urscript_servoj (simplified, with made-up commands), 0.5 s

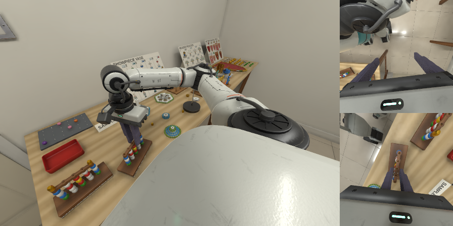R joints 80 60 -73 121 -90 100 -41, 385 -254 102, 0 0 -100, 98 20 0, 23. L joints 20 117 29 136 -35 101 -126, 195 285 290, 0 0 -100, 0 100 0, 128. Torso joints 286. Base. Head -60 39. Camera 113 -74 486, 39 -67 -63, -87 -50 0
right: servoj([1.4032, 1.0470, -1.2698, 2.1075, -1.5633, 1.7490, -0.7206])
right: rq_move(210)
left: servoj([0.3555, 2.0364, 0.5068, 2.3746, -0.6114, 1.7621, -2.1985])
left: rq_move(0)
set_torso([0.286])
set_base([0.000, 0.000, 0.0000])
set_head([-1.0454, 0.6879])

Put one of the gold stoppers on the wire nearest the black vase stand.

right: servoj([1.4462, 1.0444, -1.2379, 2.0904, -1.5127, 1.7988, -0.7272])
right: rq_move(192)
left: servoj([0.3550, 2.0372, 0.5071, 2.3744, -0.6112, 1.7617, -2.1986])
set_base([0.000, 0.000, -0.0002])
